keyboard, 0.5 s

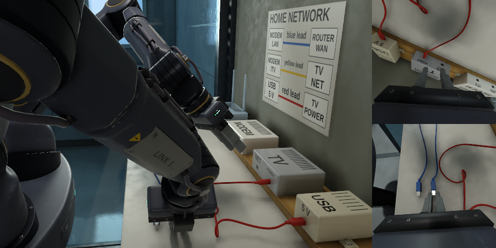R -15 356 540, -8 81 59, 99 0 14, 7. L 113 255 698, 65 75 9, -38 23 90, 32. Base. Camera 372, 0 28 96, 100 0 0

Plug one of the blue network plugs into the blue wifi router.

R> r20 w4 k1 e3 j4 x7 L> a18 f1 s1 k8 q1 j8 z3
